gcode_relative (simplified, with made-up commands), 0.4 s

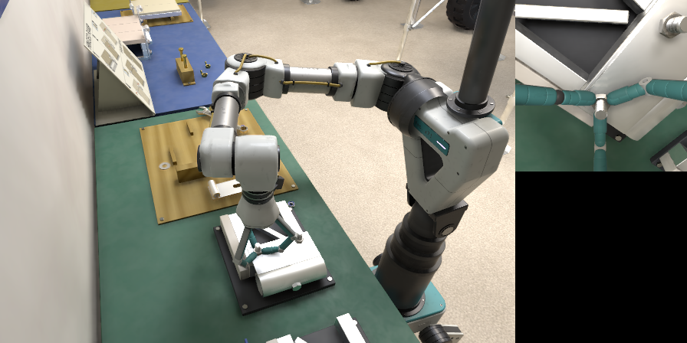R 519 46 39, 0 0 -100, -21 98 1, 14, tips 0 -13 166, 11 8 167, -13 6 168. Base. Camera 658 509 730, -21 -72 -66, -96 28 0

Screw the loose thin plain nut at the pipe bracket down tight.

G91 G1 X0.3 Y0.0 Z-0.1 A-0.4 B-0.1 C38.2 S20.7
M100 (thumb) 0.0 -6.6 1.8
M100 (index) 7.4 5.0 2.0
M100 (middle) -8.5 3.5 2.2
